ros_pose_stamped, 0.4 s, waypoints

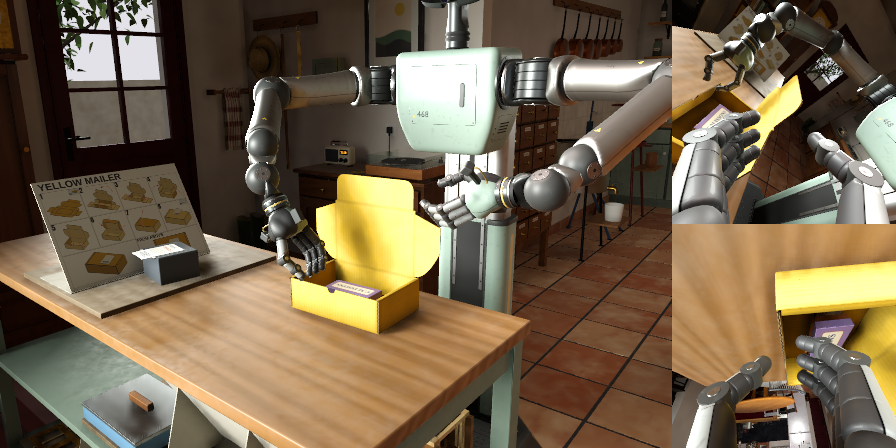R 614 -67 103, -2 52 -85, -100 -1 2, 28, tips 0 -23 145, 23 22 146, 0 22 146, -23 22 146. L 465 177 272, -10 -98 -17, -75 -4 66, 54, tips 0 37 145, 23 -35 146, 0 -35 146, -23 -35 146. Base. Camera 1476 726 510, -75 -61 -25, -63 78 -3
right_pose: {position: {x: 0.6140, y: -0.0673, z: 0.1035}, orientation: {x: -0.680, y: 0.681, z: 0.201, w: 0.184}}
right_gripper: {position: 0.0280}
right_thumb: {thumb_x: 0.0000, thumb_y: -0.0235, thumb_z: 0.1449}
right_index: {index_x: 0.0230, index_y: 0.0223, index_z: 0.1463}
right_middle: {middle_x: 0.0000, middle_y: 0.0223, middle_z: 0.1463}
right_ring: {ring_x: -0.0230, ring_y: 0.0220, ring_z: 0.1463}
left_pose: {position: {x: 0.4646, y: 0.1772, z: 0.2716}, orientation: {x: 0.684, y: -0.345, z: 0.230, w: 0.601}}
left_gripper: {position: 0.0539}
left_thumb: {thumb_x: 0.0000, thumb_y: 0.0366, thumb_z: 0.1447}
left_index: {index_x: 0.0230, index_y: -0.0350, index_z: 0.1465}
left_middle: {middle_x: 0.0000, middle_y: -0.0350, middle_z: 0.1463}
left_ring: {ring_x: -0.0230, ring_y: -0.0349, ring_z: 0.1462}
base: {forward: 0.0000, left: 0.0000, turn_left: 0.000}

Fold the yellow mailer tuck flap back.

right_pose: {position: {x: 0.6120, y: -0.0399, z: 0.0579}, orientation: {x: -0.677, y: 0.684, z: 0.200, w: 0.184}}
right_gripper: {position: 0.0284}
right_thumb: {thumb_x: 0.0000, thumb_y: -0.0236, thumb_z: 0.1450}
right_index: {index_x: 0.0230, index_y: 0.0224, index_z: 0.1462}
right_middle: {middle_x: 0.0000, middle_y: 0.0224, middle_z: 0.1462}
right_ring: {ring_x: -0.0230, ring_y: 0.0223, ring_z: 0.1463}
left_pose: {position: {x: 0.4645, y: 0.1251, z: 0.2517}, orientation: {x: 0.681, y: -0.348, z: 0.234, w: 0.600}}
left_gripper: {position: 0.0541}
left_thumb: {thumb_x: 0.0000, thumb_y: 0.0370, thumb_z: 0.1447}
left_index: {index_x: 0.0230, index_y: -0.0353, index_z: 0.1465}
left_middle: {middle_x: 0.0000, middle_y: -0.0353, middle_z: 0.1464}
left_ring: {ring_x: -0.0230, ring_y: -0.0352, ring_z: 0.1462}
base: {forward: 0.0001, left: 0.0000, turn_left: 0.000}
